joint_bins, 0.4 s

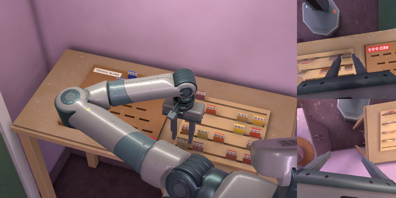R joints 103 11 -85 70 -81 102 -120, 681 -21 241, 0 0 -100, 0 100 0, 128. L joints -20 88 26 140 92 -95 66, 344 438 85, 0 0 -100, -29 96 0, 46. Torso joints 633. Base. Camera -500 -86 1316, 54 43 -72, 59 -81 -3

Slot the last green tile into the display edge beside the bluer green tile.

128 128 128 128 128 128 128 255 124 127 121 128 120 134 128 92 128 128 128 128
